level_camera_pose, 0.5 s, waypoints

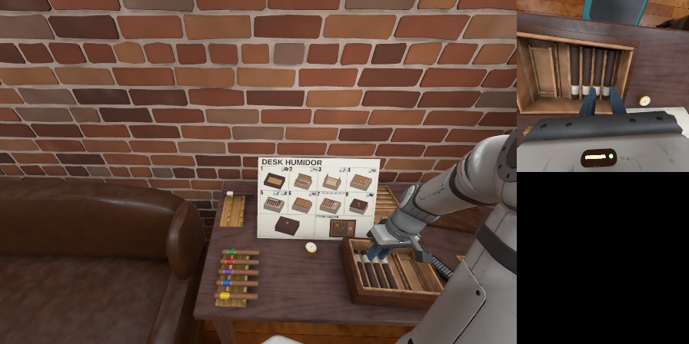R 344 592 336, -12 99 0, -99 -12 -13, 25. Base. Camera 707, 0 64 77, 100 0 0
R586648334488599500401488487025 B500500500

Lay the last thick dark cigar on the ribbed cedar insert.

R543649340493600497423493437025
